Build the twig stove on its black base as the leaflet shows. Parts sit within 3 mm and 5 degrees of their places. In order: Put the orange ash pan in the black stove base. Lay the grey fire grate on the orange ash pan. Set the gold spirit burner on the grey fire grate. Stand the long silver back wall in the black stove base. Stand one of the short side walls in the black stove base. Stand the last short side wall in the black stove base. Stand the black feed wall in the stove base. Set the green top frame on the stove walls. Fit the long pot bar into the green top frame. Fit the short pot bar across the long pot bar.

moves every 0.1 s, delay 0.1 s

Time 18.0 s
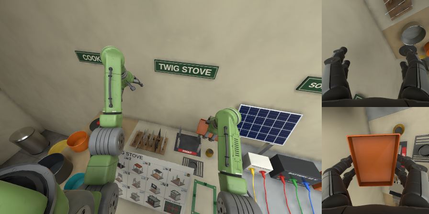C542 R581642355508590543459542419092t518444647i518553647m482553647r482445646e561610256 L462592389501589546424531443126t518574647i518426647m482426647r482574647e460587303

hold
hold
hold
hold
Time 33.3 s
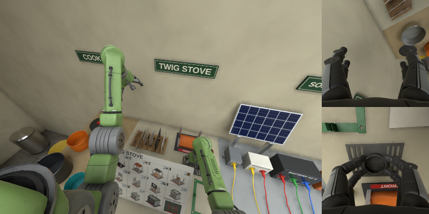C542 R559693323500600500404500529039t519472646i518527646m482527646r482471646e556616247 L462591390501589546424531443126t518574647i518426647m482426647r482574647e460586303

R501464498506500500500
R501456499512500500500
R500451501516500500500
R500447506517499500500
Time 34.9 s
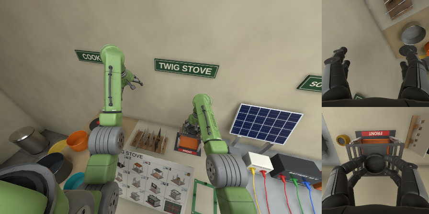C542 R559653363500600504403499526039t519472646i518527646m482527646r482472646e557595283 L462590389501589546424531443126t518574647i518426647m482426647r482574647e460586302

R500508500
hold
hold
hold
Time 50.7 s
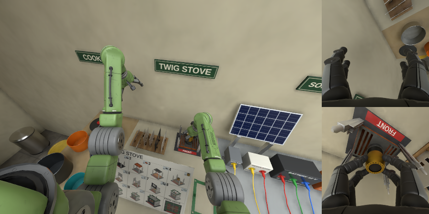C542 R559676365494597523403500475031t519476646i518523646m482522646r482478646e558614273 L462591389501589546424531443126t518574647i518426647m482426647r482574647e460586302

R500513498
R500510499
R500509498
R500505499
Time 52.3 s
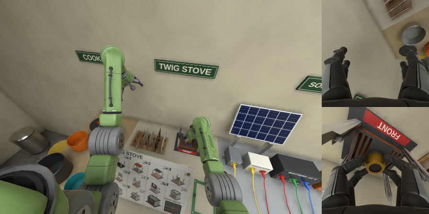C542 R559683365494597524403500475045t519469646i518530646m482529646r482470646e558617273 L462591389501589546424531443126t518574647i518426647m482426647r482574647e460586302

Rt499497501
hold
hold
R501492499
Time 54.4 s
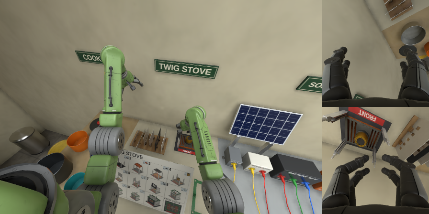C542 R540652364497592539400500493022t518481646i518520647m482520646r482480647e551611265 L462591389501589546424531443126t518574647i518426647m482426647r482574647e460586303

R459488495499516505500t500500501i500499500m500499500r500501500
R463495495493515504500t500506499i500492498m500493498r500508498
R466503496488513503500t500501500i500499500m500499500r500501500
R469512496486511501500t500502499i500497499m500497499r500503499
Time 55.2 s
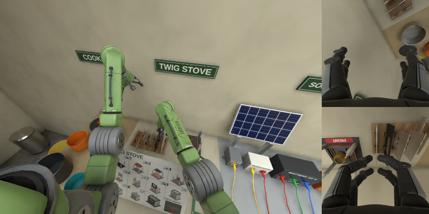C542 R513657361505598517404500528010t519486645i518512645m482513645r482488645e537600278 L462591389501589546424531443126t518574647i518426647m482426647r482574647e461586302

R500508497
R502501498500500501500
Rr500498501
Ri500501500
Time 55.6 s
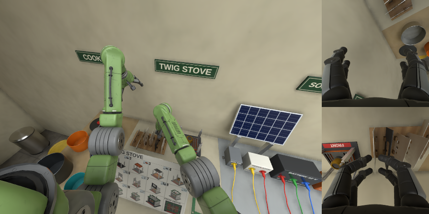C542 R512660361504599515404500529014t518485647i518515646m482515646r482485646e537601279 L462591389501589546424531443126t518574647i518426647m482426647r482574647e460586302

hold
R500499499
hold
hold
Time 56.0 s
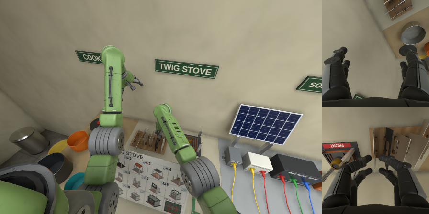C542 R512661361504599515404500529015t518484647i518516646m482516646r482484647e537601279 L462591389501589546424531443126t518574647i518426647m482426647r482574647e460586302

hold
hold
R502507498500500501500
R503514498501500502500
R504519497
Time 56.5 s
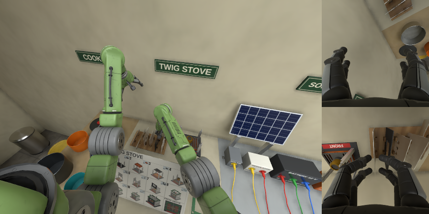C542 R512663361503599515404499529015t518484647i518516646m482516646r482484647e537601279 L462591389501589546424531443126t518574647i518426647m482426647r482574647e460586302

R502518498
R501517498500500501500
R501514499
R501509499
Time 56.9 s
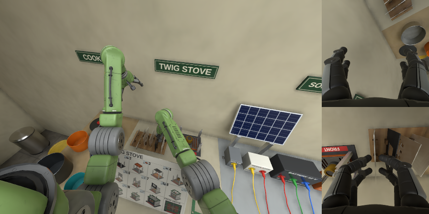C542 R512670361502599515404497529015t518484647i518516646m482516646r482484647e538605278 L462591389501589546424531443126t518574647i518426647m482426647r482574647e460586302

hold
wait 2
Rt500505500i500495500m500495500r500505500
hold
Rt500505500r500506500
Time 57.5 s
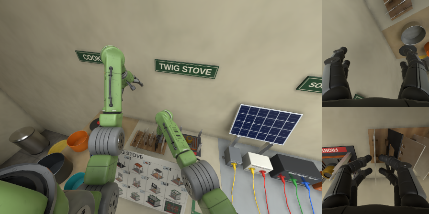C542 R512672361502599516404497529014t518485647i518515646m482515647r482485647e538606278 L462591389501589546424531443126t518574647i518426647m482426647r482574647e460586302

Rt500505500i500495500m500495500r500506500
Rt500505500i500495500m500495500r500506500
Rt500505500i500495500m500495500r500506500
Rt500502500i500495500m500495500
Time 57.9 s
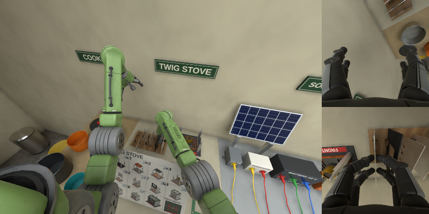C542 R512672361502599516404497529001t518492647i518509647m482509647r482492647e538606278 L462591389501589546424531443126t518574647i518426647m482426647r482574647e460586302

Rt500510495i500486493m500486493r500515493
Rt500520488i500472483m500472483r500528482
Rt500527482i500464473m500464473r500537472
hold
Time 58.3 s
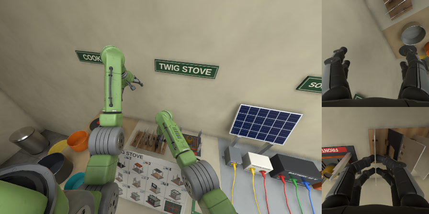C542 R512672361502599515404497529000t518495646i518506646m482506646r482494647e538606278 L462591389501589546424531443126t518574647i518426647m482426647r482574647e460586302

R501493499t500525484m500465475r500535474
R501484498i500465475
R501477498
R501474498501499500500
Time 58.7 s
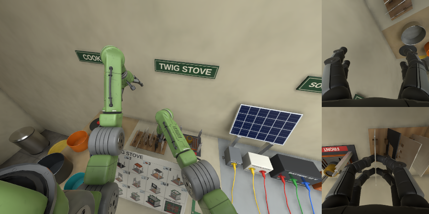C542 R513668360502599516404497529000t518495646i518506646m482506646r482495646e538605277 L462591389501589546424531443126t518574647i518426647m482426647r482574647e460586302

R503469499502496500500
R506462498504491500500
R511458497506486500500
R513456497507484499500
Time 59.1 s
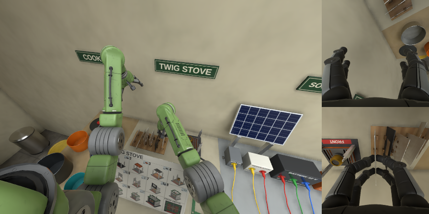C542 R514655360500598520402496520000t518495646i518506646m482506646r482495646e539602275 L462591389502589546424531443126t518574647i518426647m482426647r482574647e460586302

R514458498508483498500
R515460499508482498500
R517463499507482497500
R518464500507483497500
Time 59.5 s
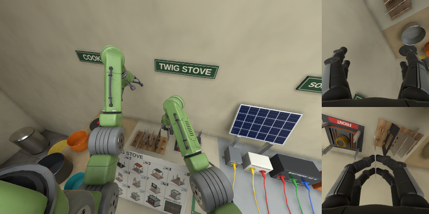C542 R520638361496595531400498494000t518495646i518506646m482506646r482495646e543601271 L462591389502589546424531443126t518574647i518426647m482426647r482574647e460586302

R520466500506483496500
R521468501505483495500
R524471502505482495500
R526473503504482495500
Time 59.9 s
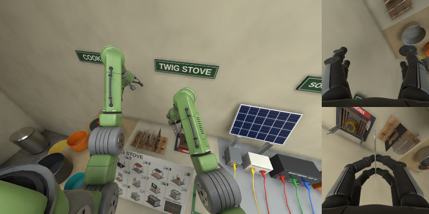C542 R528625361493593537405505470000t518495646i518506646m482506646r482495646e547598269 L462591389501589546424531443126t518574647i518426647m482426647r482574647e460586302

R527478504503482494500
R527482505502482494500
R528488506500482494500
R528493508499482495500
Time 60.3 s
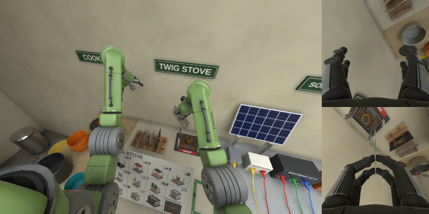C542 R539616364491592538417514446000t518495646i518506646m482506646r482495646e551596271 L462591389501589546424531443126t518574647i518426647m482426647r482574647e460586302

R527498509498483496500
R526504510496483496500
R525509511495482497500
R524513512495482498500
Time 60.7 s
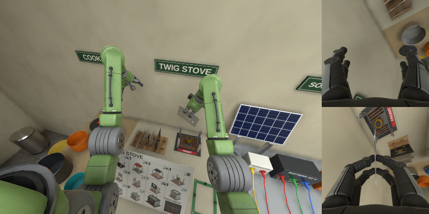C542 R551618369486595529437514423000t518495646i518506646m482506646r482495646e557591280 L462591389501589546424531443126t518574647i518426647m482426647r482574647e460586302

R523517512494482499500
R521520512494483500500
R520524513493483501500
R519528513493484502500
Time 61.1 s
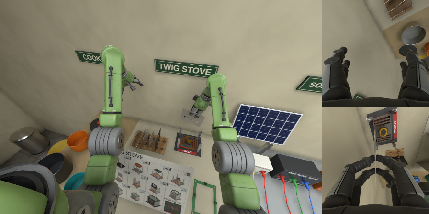C542 R559625373481597517456507410000t518495646i518506646m482506646r482495646e562589287 L462591389501589546424531443126t518574647i518426647m482426647r482574647e460586302

R516528511495486502500
R511525506497490501500
R506518502498495500500
hold
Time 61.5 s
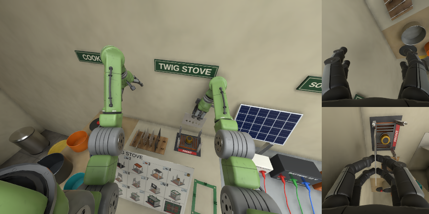C542 R564637377476597505473499404000t518495646i518506646m482506646r482495646e567586297 L462591389501589546424531443126t518574647i518426647m482426647r482574647e460586302

R499500498501500500500
R499498498
hold
hold
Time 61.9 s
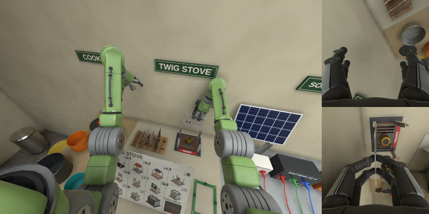C542 R565638378476597505474499403000t518495646i518506646m482506646r482495646e567587298 L462591389501589546424531443126t518574647i518426647m482426647r482574647e460586302

hold
hold
hold
hold
hold
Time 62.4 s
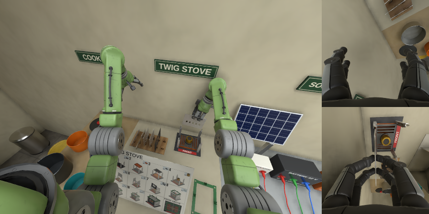C542 R565638378476597505474499403000t518495646i518506646m482506646r482495646e567587298 L462591389501589546424531443126t518574647i518426647m482426647r482574647e460586302

hold
hold
hold
R500499499501500500500
R499499499502499500500
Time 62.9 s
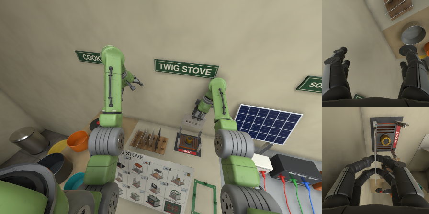C542 R565638378477597505474499403000t518495646i518506646m482506646r482495646e567587298 L462591389501589546424531443126t518574647i518426647m482426647r482574647e460586302

R499501498
R500502498
R500504498
R500504498
